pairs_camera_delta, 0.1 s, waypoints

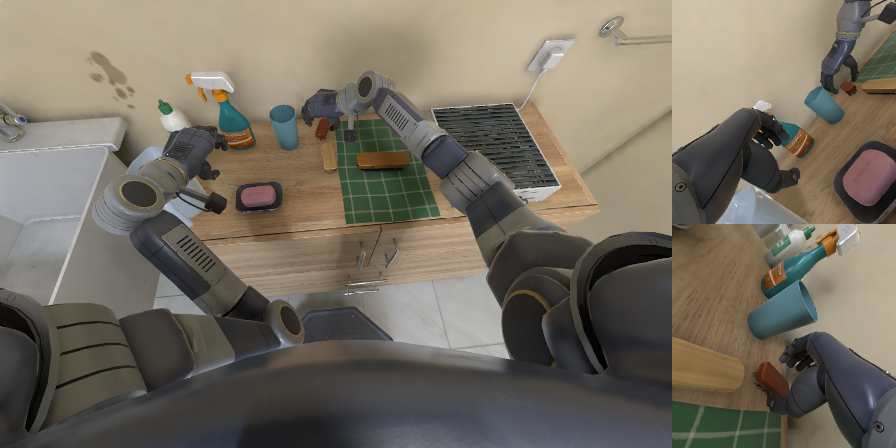R -44 -298 761, -9 7 99, -96 -26 -7, 51, tips 15 14 125, 21 80 126, 4 80 125, -13 81 122, -27 83 109. L -261 -143 561, -5 -5 100, -23 97 3, 43, tips 15 -18 124, 21 -76 125, 4 -76 125, -12 -77 122, -27 -79 109. Base. Head -5 64. Camera 1396, 0 -44 -90

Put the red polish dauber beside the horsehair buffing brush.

R: position x=+0 y=+5 z=+12 rotation rx=+0.1 ry=+0.0 rz=+0.0 grip=+1 thumb thumb_x=+0 thumb_y=+0 thumb_z=+0 index index_x=+0 index_y=+0 index_z=+0 middle middle_x=+0 middle_y=-1 middle_z=+0 ring ring_x=+0 ring_y=-1 ring_z=+0 little little_x=+0 little_y=+0 little_z=+0 | L: position x=+0 y=+0 z=+1 grip=+1 thumb thumb_x=+0 thumb_y=+0 thumb_z=+0 index index_x=+0 index_y=+0 index_z=+0 middle middle_x=+0 middle_y=+0 middle_z=+0 ring ring_x=+0 ring_y=+0 ring_z=+0 little little_x=+0 little_y=+0 little_z=+0 | base forward=+0 left=+0 turn_left=+0.0
